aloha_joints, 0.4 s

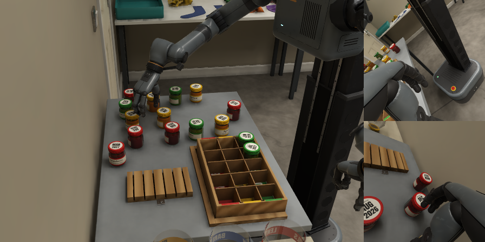R joints 18 49 -36 104 42 -52 14, 581 -215 122, 0 0 -100, 89 47 0, 63, tips 17 7 124, 27 86 125, 6 86 125, -13 40 67. L joints -27 107 -15 110 140 -59 -125, 261 440 128, 0 0 -100, 30 95 0, 60, tips 16 -8 124, 27 -85 125, 6 -85 125, -13 -40 67. Torso joints 758. Camera 956 889 793, -36 -77 -53, -91 42 0
[-0.468, 1.876, -0.266, 1.917, 2.437, -1.027, -2.175, 0.62, 0.016, -0.008, 0.124, 0.027, -0.085, 0.125, 0.006, -0.085, 0.125, -0.013, -0.040, 0.067, 0.314, 0.860, -0.624, 1.809, 0.730, -0.901, 0.242, 0.65, 0.017, 0.007, 0.124, 0.027, 0.086, 0.125, 0.006, 0.086, 0.125, -0.013, 0.040, 0.067, 0.758]

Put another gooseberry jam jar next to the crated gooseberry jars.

[-0.468, 1.876, -0.266, 1.917, 2.437, -1.027, -2.175, 0.63, 0.016, -0.008, 0.124, 0.027, -0.085, 0.125, 0.006, -0.085, 0.125, -0.013, -0.040, 0.067, 0.357, 0.957, -0.563, 1.627, 1.015, -0.820, -0.025, 0.66, 0.017, 0.007, 0.124, 0.027, 0.085, 0.125, 0.006, 0.086, 0.125, -0.013, 0.040, 0.066, 0.758]
